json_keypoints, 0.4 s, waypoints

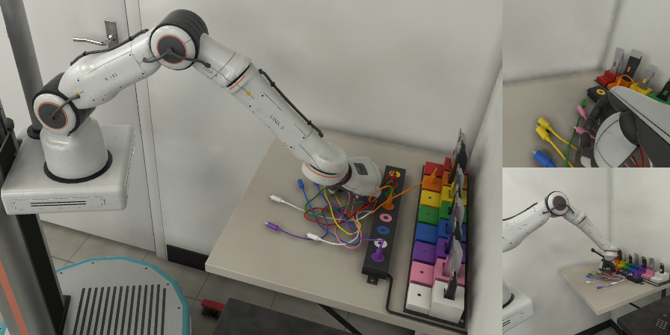R 769 -37 -2, -3 42 -91, 97 23 7, 0, tips 25 51 153, 26 78 156, 9 63 95, -14 59 85, -30 57 77. Base. Camera 392 -1119 919, 8 79 -61, 100 -9 2
{"arm": {"points": [772.4, -87.2, 107.2, 759.1, -39.6, -2.5, 778.5, -35.0, -1.1], "thumb": [25.2, 51.0, 153.3], "index": [26.1, 78.1, 156.4], "middle": [9.4, 62.6, 95.5], "ring": [-13.9, 58.8, 84.9], "little": [-30.2, 57.1, 77.0]}, "base": [0.0, 0.0, 0.000]}

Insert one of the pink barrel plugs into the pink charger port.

{"arm": {"points": [771.6, -87.1, 113.3, 759.0, -39.6, 3.4, 778.7, -35.0, 5.0], "thumb": [26.0, 61.7, 149.3], "index": [28.1, 68.1, 150.4], "middle": [9.4, 62.8, 93.1], "ring": [-14.1, 59.7, 82.6], "little": [-30.3, 58.4, 74.7]}, "base": [-0.2, 0.2, 0.000]}
